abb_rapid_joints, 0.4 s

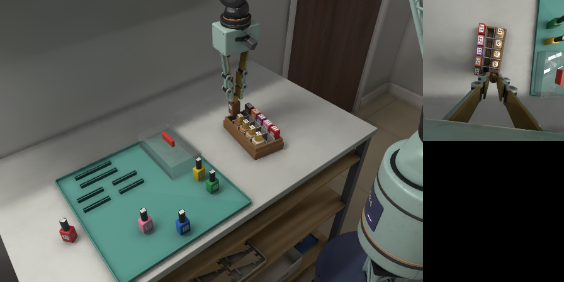R joints 21 22 120 0 38 -148, 600 -223 152, -1 0 -100, 81 59 0, 23. Torso joints 23. Base. Camera 528 831 827, 11 -76 -64, -99 -13 -2
MoveAbsJ [21.3,22.4,119.7,0.0,38.1,-147.6], vmax, fine, tool0;
g_MoveTo 22.6;
Set_torso [22.8];
Set_base [0.0,0.0,0.0];

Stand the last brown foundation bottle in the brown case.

MoveAbsJ [21.3,23.4,120.5,0.0,36.1,-147.6], vmax, fine, tool0;
g_MoveTo 13.1;
